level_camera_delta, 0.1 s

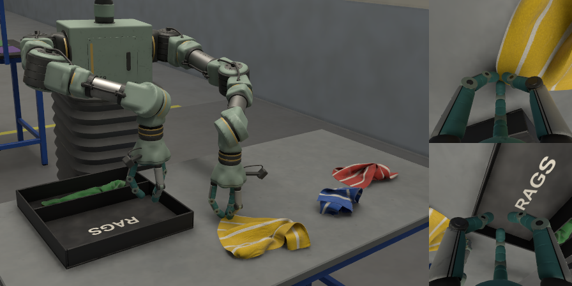R -137 555 1144, 0 100 0, -52 0 85, 29, tips 0 -22 147, 20 11 147, -19 11 147. L 58 640 1215, 0 100 0, 60 0 -80, 7, tips 0 11 146, 10 -6 147, -10 -6 147. Base. Camera 655, 1 34 94, 100 -4 0

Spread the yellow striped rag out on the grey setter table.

R500500500500500500499t500500500i500500500m501500500 L500504501501500500493t500496501i496502500m503502500 B500500500
